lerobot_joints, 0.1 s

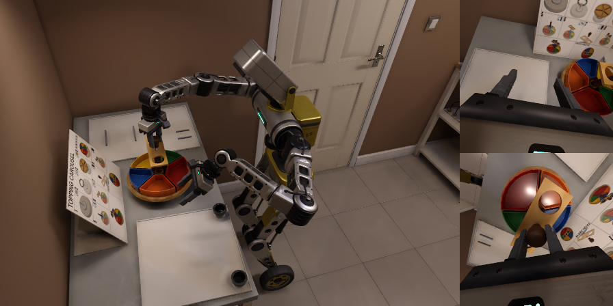R joints 108 -7 -88 32 -80 104 -93, 554 2 248, 1 0 -100, 72 69 1, 34. L joints 101 73 -83 122 -111 71 49, 495 283 238, 72 -5 -69, -8 -100 0, 76. Torso joints 417. Base. Camera 579 1116 1188, -21 -71 -68, -97 26 3
{"right_j1.pos": 107.7, "right_j2.pos": -7.3, "right_j3.pos": -88.3, "right_j4.pos": 31.9, "right_j5.pos": -80.2, "right_j6.pos": 104.2, "right_j7.pos": -93.4, "right_grip.pos": 31, "left_j1.pos": 100.9, "left_j2.pos": 72.6, "left_j3.pos": -82.8, "left_j4.pos": 122.3, "left_j5.pos": -111.4, "left_j6.pos": 71.3, "left_j7.pos": 48.8, "left_grip.pos": 69, "t1.pos": 417.2, "forward.pos": 0.0, "left.pos": 0.0, "turn_left.pos": 0.0}

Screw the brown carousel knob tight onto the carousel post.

{"right_j1.pos": 107.3, "right_j2.pos": -7.7, "right_j3.pos": -88.6, "right_j4.pos": 30.9, "right_j5.pos": -80.4, "right_j6.pos": 104.3, "right_j7.pos": -94.0, "right_grip.pos": 22, "left_j1.pos": 100.9, "left_j2.pos": 72.6, "left_j3.pos": -82.8, "left_j4.pos": 122.3, "left_j5.pos": -111.4, "left_j6.pos": 71.3, "left_j7.pos": 48.8, "left_grip.pos": 69, "t1.pos": 417.2, "forward.pos": 0.0, "left.pos": 0.0, "turn_left.pos": 0.0}
